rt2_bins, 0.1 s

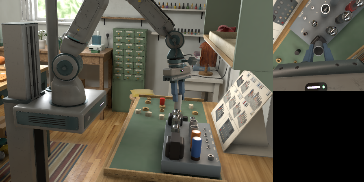R 533 -37 168, 13 -11 -99, -66 -75 0, 26. Base. Camera 545 -1118 496, -16 95 -28, 98 17 4

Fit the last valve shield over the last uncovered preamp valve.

0 140 120 129 127 128 140 217 128 128 128
